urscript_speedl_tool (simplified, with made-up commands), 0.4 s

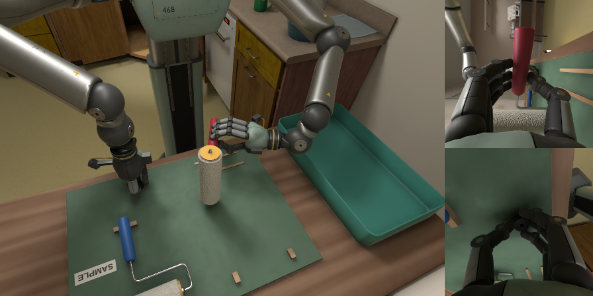R -223 650 438, 0 100 4, -22 -4 98, 20, tips 0 -15 144, 23 9 144, 0 23 147, -23 9 144. L 1 551 544, -99 5 9, 5 100 -1, 21, tips 0 22 144, 23 -17 146, 0 -17 146, -23 -17 146. Base. Camera 677, 2 74 67, 100 -3 0

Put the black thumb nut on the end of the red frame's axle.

right: speedl(in_tool([-0.003, 0.001, -0.078, -0.01, 0.00, -0.04]), a=5)
right: rq_move(244)
right: set_thumb([0.000, 0.000, 0.000])
right: set_index([0.000, 0.000, 0.000])
right: set_middle([0.000, 0.000, 0.000])
right: set_ring([0.000, 0.000, 0.000])
left: speedl(in_tool([0.000, 0.000, 0.000, 0.00, 0.00, 0.00]), a=5)
left: rq_move(242)
left: set_thumb([0.000, 0.000, 0.000])
left: set_index([0.000, 0.000, 0.000])
left: set_middle([0.000, 0.000, 0.000])
left: set_ring([0.000, 0.000, 0.000])
set_base([0.000, 0.000, 0.000])
